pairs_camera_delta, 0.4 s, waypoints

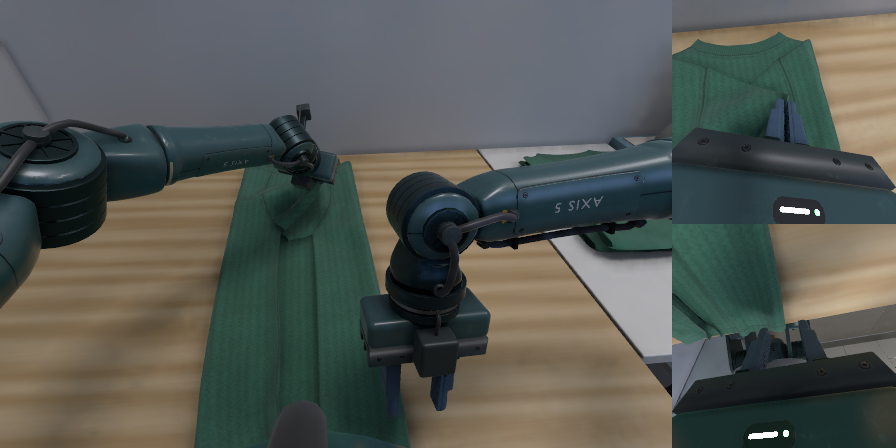R 84 185 353, 3 92 38, 99 -7 9, 40. L -38 -99 709, 16 12 98, 95 23 -19, 4. Base. Head -5 42. Camera 462, 0 -74 -67

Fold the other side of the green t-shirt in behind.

R: position x=+0 y=+0 z=+0 | L: position x=+30 y=+19 z=+19 rotation rx=-0.1 ry=+0.9 rz=+2.1 grip=-4 | base forward=+0 left=+0 turn_left=+0.0
